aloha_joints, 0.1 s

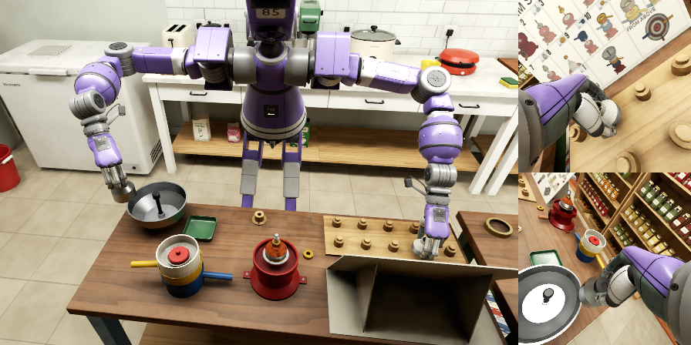R joints 85 94 -61 105 110 -52 -32, 444 -406 233, 0 0 -100, 81 58 0, 31, tips 15 23 124, 21 69 125, 4 69 125, -13 64 122. L joints 66 87 -77 89 88 -13 -1, 434 500 36, 1 0 -100, -100 5 -1, 54, tips 15 -13 125, 23 -82 125, 7 -82 125, -10 -41 62. Torso joints 402. Base. Camera 1124 70 827, -78 -8 -62, -10 99 0
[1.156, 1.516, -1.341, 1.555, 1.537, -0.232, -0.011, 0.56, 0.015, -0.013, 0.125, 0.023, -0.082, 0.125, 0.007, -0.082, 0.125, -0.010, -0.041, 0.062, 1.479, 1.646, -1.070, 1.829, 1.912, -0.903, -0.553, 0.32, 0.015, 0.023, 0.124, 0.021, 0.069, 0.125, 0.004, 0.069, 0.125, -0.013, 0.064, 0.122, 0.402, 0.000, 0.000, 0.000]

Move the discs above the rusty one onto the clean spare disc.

[1.148, 1.504, -1.344, 1.542, 1.538, -0.221, -0.016, 0.41, 0.015, -0.017, 0.125, 0.024, -0.080, 0.125, 0.007, -0.081, 0.125, -0.010, -0.041, 0.062, 1.479, 1.647, -1.069, 1.830, 1.913, -0.904, -0.552, 0.17, 0.015, 0.038, 0.121, 0.021, 0.060, 0.123, 0.005, 0.063, 0.123, -0.013, 0.065, 0.122, 0.402, 0.000, 0.000, 0.000]
